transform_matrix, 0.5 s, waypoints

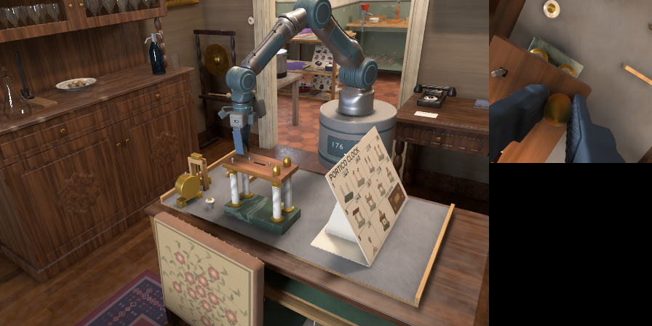R 650 -177 240, 0 -1 -100, -97 -23 0, 24. Base. Camera 1615 543 796, -71 -54 -45, -57 82 -6
matrix: 0.226 -0.974 0.002 0.650 -0.974 -0.226 -0.011 -0.177 0.011 0.000 -1.000 0.240; gripper: 0.024
base: 0.000 0.000 0.000

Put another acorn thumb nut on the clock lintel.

matrix: 0.174 -0.985 0.004 0.650 -0.985 -0.174 -0.008 -0.177 0.009 -0.003 -1.000 0.236; gripper: 0.000
